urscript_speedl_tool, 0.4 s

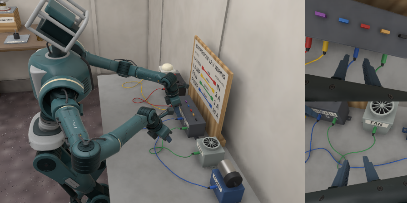R 81 802 920, 41 84 37, 67 0 -74, 32. L 157 868 1199, 27 96 3, 21 -3 -98, 32. Base. Camera 957, 2 56 83, 100 -3 0

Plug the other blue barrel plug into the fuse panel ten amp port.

speedl(in_tool([0.000, 0.000, 0.000, 0.00, 0.00, 0.00]), a=5) # right
rq_move(180) # right
speedl(in_tool([-0.089, -0.002, -0.178, 0.00, -0.02, 0.00]), a=5) # left
rq_move(180) # left
set_base([0.000, 0.000, 0.000])
